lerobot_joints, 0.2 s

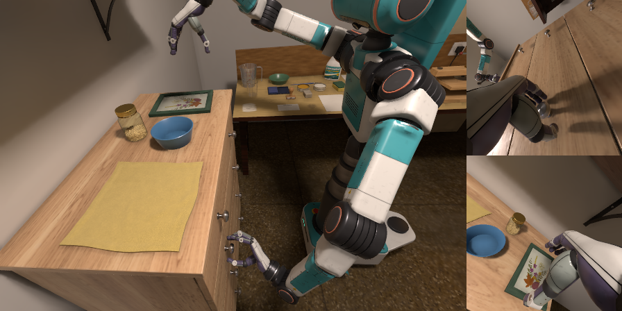R joints 116 20 -72 77 71 -97 53, 624 -33 618, 0 0 -100, 100 0 0, 93, tips 15 -10 122, 21 103 119, 4 105 123, -13 105 119, -28 101 98. L joints 47 47 -117 51 75 86 -58, 511 351 65, 100 -1 -5, -2 91 -42, 54, tips 15 -13 122, 21 -83 123, 4 -82 123, -12 -83 120, -28 -84 106. Torso joints 312. Camera 420 696 796, 10 -75 -65, -99 -6 -8
{"right_j1.pos": 115.5, "right_j2.pos": 19.8, "right_j3.pos": -72.2, "right_j4.pos": 77.1, "right_j5.pos": 70.8, "right_j6.pos": -96.8, "right_j7.pos": 53.4, "right_grip.pos": 100, "right_thumb_x.pos": 14.8, "right_thumb_y.pos": -9.7, "right_thumb_z.pos": 122.0, "right_index_x.pos": 21.3, "right_index_y.pos": 103.4, "right_index_z.pos": 119.1, "right_middle_x.pos": 3.9, "right_middle_y.pos": 105.1, "right_middle_z.pos": 122.9, "right_ring_x.pos": -12.6, "right_ring_y.pos": 105.4, "right_ring_z.pos": 119.5, "right_little_x.pos": -28.4, "right_little_y.pos": 101.5, "right_little_z.pos": 98.4, "left_j1.pos": 46.6, "left_j2.pos": 47.1, "left_j3.pos": -117.4, "left_j4.pos": 51.3, "left_j5.pos": 74.9, "left_j6.pos": 86.2, "left_j7.pos": -58.2, "left_grip.pos": 58, "left_thumb_x.pos": 15.2, "left_thumb_y.pos": -13.0, "left_thumb_z.pos": 122.2, "left_index_x.pos": 21.1, "left_index_y.pos": -82.5, "left_index_z.pos": 123.1, "left_middle_x.pos": 4.1, "left_middle_y.pos": -82.3, "left_middle_z.pos": 123.0, "left_ring_x.pos": -12.4, "left_ring_y.pos": -83.1, "left_ring_z.pos": 119.6, "left_little_x.pos": -27.9, "left_little_y.pos": -84.3, "left_little_z.pos": 105.8, "t1.pos": 312.1}

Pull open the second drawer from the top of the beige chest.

{"right_j1.pos": 115.5, "right_j2.pos": 19.8, "right_j3.pos": -72.2, "right_j4.pos": 77.1, "right_j5.pos": 70.8, "right_j6.pos": -96.8, "right_j7.pos": 53.4, "right_grip.pos": 100, "right_thumb_x.pos": 14.8, "right_thumb_y.pos": -9.7, "right_thumb_z.pos": 122.0, "right_index_x.pos": 21.3, "right_index_y.pos": 103.4, "right_index_z.pos": 119.1, "right_middle_x.pos": 3.9, "right_middle_y.pos": 105.1, "right_middle_z.pos": 122.9, "right_ring_x.pos": -12.6, "right_ring_y.pos": 105.3, "right_ring_z.pos": 119.5, "right_little_x.pos": -28.4, "right_little_y.pos": 101.5, "right_little_z.pos": 98.4, "left_j1.pos": 46.7, "left_j2.pos": 46.7, "left_j3.pos": -117.3, "left_j4.pos": 50.5, "left_j5.pos": 74.9, "left_j6.pos": 86.0, "left_j7.pos": -57.6, "left_grip.pos": 49, "left_thumb_x.pos": 15.2, "left_thumb_y.pos": -18.0, "left_thumb_z.pos": 122.2, "left_index_x.pos": 21.1, "left_index_y.pos": -79.1, "left_index_z.pos": 123.1, "left_middle_x.pos": 4.1, "left_middle_y.pos": -77.2, "left_middle_z.pos": 123.0, "left_ring_x.pos": -12.4, "left_ring_y.pos": -78.6, "left_ring_z.pos": 119.6, "left_little_x.pos": -27.9, "left_little_y.pos": -79.9, "left_little_z.pos": 106.7, "t1.pos": 312.1}
